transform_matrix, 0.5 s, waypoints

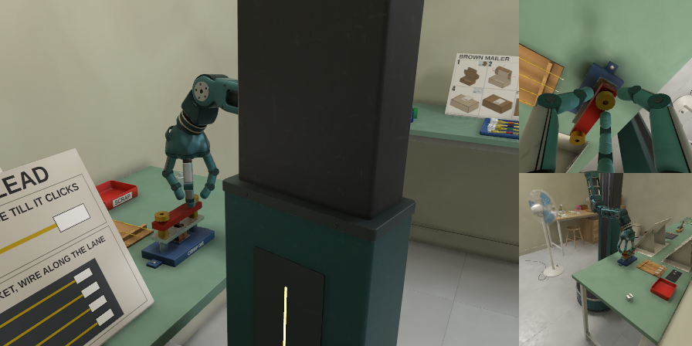R 37 423 103, 1 -4 -100, 25 -97 4, 42, tips 0 -29 152, 25 14 152, -25 15 153. Base. Camera -626 -338 514, 72 61 -34, 65 -76 1
matrix: 0.967 0.254 0.014 0.037 0.254 -0.967 -0.035 0.423 0.004 0.038 -0.999 0.103; gripper: 0.042; thumb: 0.000 -0.029 0.152; index: 0.025 0.014 0.152; middle: -0.025 0.015 0.153
base: 0.000 0.000 0.000

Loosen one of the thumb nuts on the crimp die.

matrix: 0.953 0.304 0.007 0.041 0.304 -0.952 -0.040 0.423 -0.006 0.040 -0.999 0.104; gripper: 0.011; thumb: 0.000 -0.017 0.150; index: 0.013 0.007 0.149; middle: -0.010 0.005 0.149
